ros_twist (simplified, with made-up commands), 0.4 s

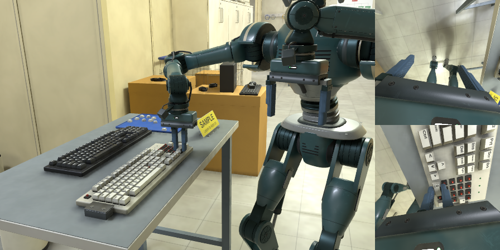R 434 -258 39, 0 0 -100, 41 -91 0, 19. L 489 170 228, 0 0 -100, 0 -100 0, 110. Base. Camera 1171 509 419, -68 -68 -28, -70 72 -3

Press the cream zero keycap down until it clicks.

right_twist: {linear: {x: 0.000, y: 0.000, z: 0.006}, angular: {x: 0.00, y: 0.00, z: 0.00}}
right_gripper: {position: 0.032}
left_twist: {linear: {x: 0.000, y: 0.000, z: 0.000}, angular: {x: 0.00, y: 0.00, z: 0.00}}
left_gripper: {position: 0.110}
cmd_vel: {linear: {x: 0.000, y: 0.000}, angular: {z: 0.000}}
